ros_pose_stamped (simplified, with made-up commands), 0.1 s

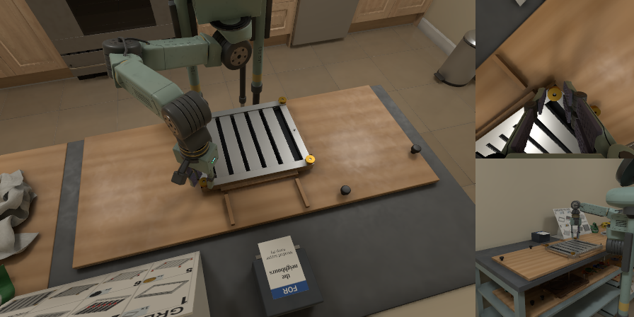R 678 -179 949, 0 0 -100, -62 -79 0, 31. Base. Camera 1026 -164 1556, -54 12 -84, 24 97 -1
pose: {position: {x: 0.6782, y: -0.1793, z: 0.9486}, orientation: {x: -0.945, y: 0.327, z: 0.002, w: 0.000}}
gripper: {position: 0.0307}
base: {forward: 0.0000, left: 0.0000, turn_left: 0.000}

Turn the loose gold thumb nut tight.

pose: {position: {x: 0.6782, y: -0.1793, z: 0.9476}, orientation: {x: -0.995, y: 0.102, z: 0.002, w: 0.000}}
base: {forward: -0.0001, left: 0.0000, turn_left: 0.000}
